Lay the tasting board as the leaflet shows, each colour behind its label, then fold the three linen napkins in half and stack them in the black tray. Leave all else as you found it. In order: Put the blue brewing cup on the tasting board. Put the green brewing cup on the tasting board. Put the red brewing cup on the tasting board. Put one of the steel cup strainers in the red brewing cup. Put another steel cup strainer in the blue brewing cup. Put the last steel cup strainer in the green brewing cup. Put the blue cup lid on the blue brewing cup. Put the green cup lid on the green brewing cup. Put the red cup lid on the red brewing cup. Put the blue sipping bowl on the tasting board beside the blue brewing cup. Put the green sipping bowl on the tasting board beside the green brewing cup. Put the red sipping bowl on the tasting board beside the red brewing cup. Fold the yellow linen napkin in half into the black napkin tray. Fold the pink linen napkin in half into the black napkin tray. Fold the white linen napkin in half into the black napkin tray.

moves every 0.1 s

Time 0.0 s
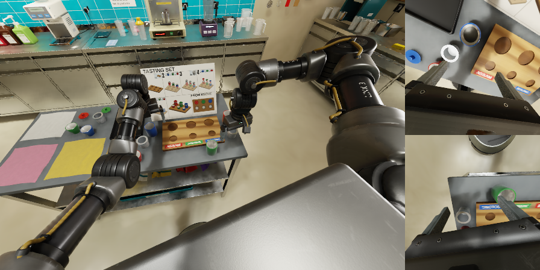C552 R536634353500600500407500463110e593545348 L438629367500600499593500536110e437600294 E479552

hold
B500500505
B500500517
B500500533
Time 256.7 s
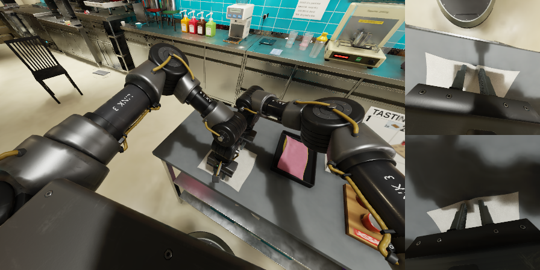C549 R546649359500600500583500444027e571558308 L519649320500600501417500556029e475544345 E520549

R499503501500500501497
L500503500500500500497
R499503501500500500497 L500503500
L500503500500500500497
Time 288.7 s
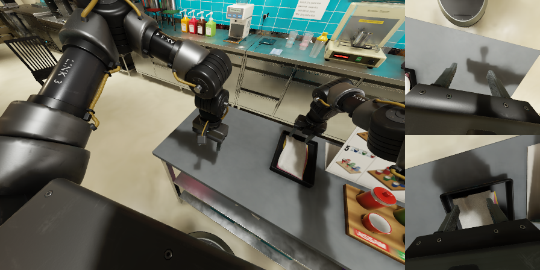C549 R621638365508599512585500448062e604555298 L506612331500600500415500552070e452517344 E520549

R499476498
R497477494
R493477490500501501503
R491479485
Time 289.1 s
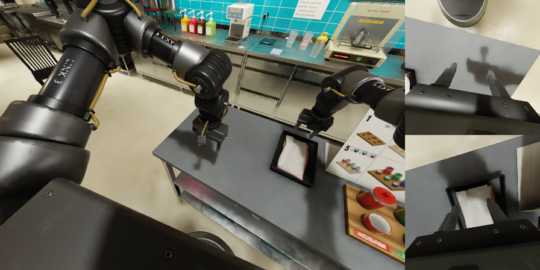C549 R619628362507599512585500447063e609546295 L506612331500600500415500552070e452517344 E520549

R488482480500500500505e524479483
R488485479e521480483
R488487480e516483486
R489489482e513488488
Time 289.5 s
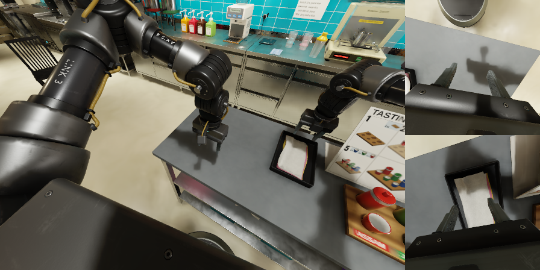C549 R613622354508599512585500447067e619538288 L506612331500600500415500552070e452517344 E520549

R490490485e509487490
R492491487
R494492488499500500503
R495494491
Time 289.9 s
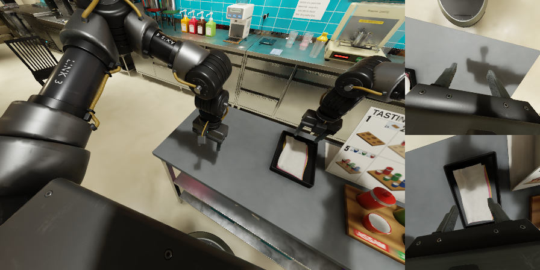C549 R611618348508599512585500447067e622534284 L506612331500600500415500552070e452517344 E520549

R496496494e501491496
R498498497
R499499499
hold
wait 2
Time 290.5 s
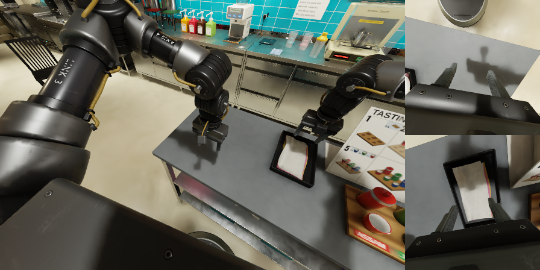C549 R610617347508599512585500447070e622531283 L506612331500600500415500552070e452517344 E520549

hold
R496499494
R493498487500500501500
R491496481499500501500
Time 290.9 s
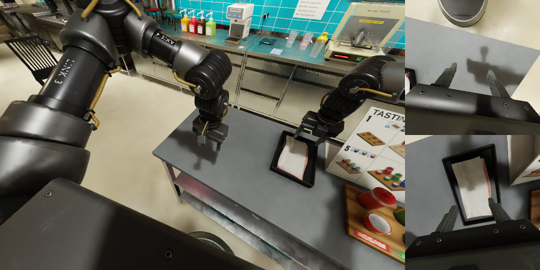C549 R608617343507599511585500447070e624531281 L506612331500600500415500552070e452517344 E520549

R489496475e507487489
R485495469499500501500e508484486
R482494464498500501500
R481494462498500501500
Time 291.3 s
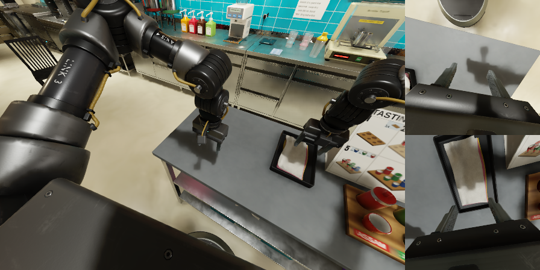C549 R601614329506599510585500448070e628525276 L506612331500600500415500552070e452517344 E520549

R480494461498500502500 L500499500
R481494460497500502500e504483487
R480494461e501480489
R480494463498500501500e502488491
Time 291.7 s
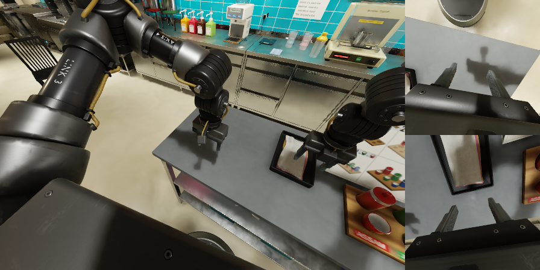C549 R592612312504600508585500448070e631520270 L506612331500600500415500552070e452517344 E520549

R482495465497500501500e503493492
R486495470e502494494
R489496476498500501500e502495495
R491498482e501496497
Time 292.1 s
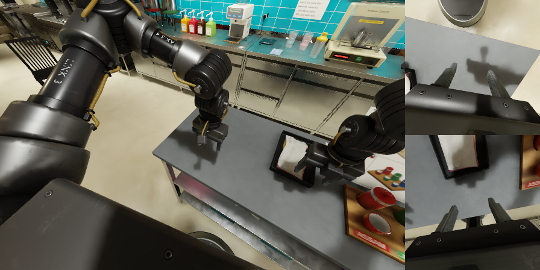C549 R587610301504600505585500448070e632517267 L506612331500600500415500552070e452517344 E520549

R493498488499500501500
R496499494
hold
R500500500
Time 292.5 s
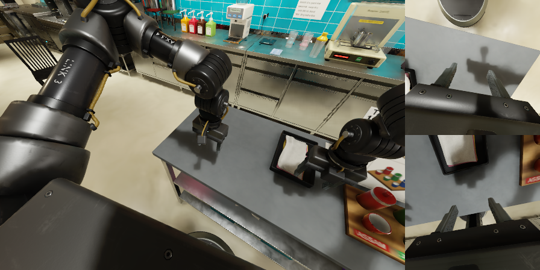C549 R585610297503600505585500448070e632516267 L506612331500600500415500552070e452517344 E520549

hold
hold
hold
hold
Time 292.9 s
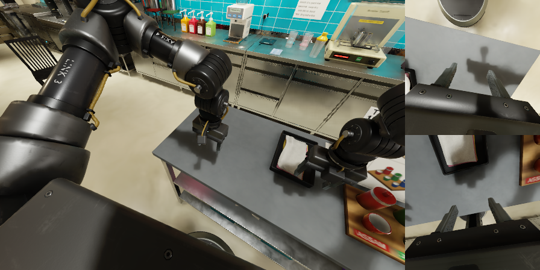C549 R585610297503600505585500448070e632516267 L506612331500600500415500552070e452517344 E520549

hold
hold
hold
hold
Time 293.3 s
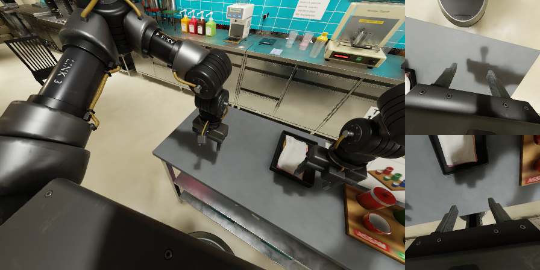C549 R585610297503600505585500448070e632516266 L506612331500600500415500552070e452517344 E520549

done
